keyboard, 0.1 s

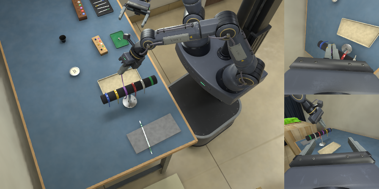R -27 1170 1026, -36 7 -93, -93 -4 35, 110. L -71 1184 736, -53 82 -20, 65 55 52, 3. Camera 1402, 2 89 46, 100 -2 0

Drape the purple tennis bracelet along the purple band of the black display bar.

L> a4 f17 w5 z3
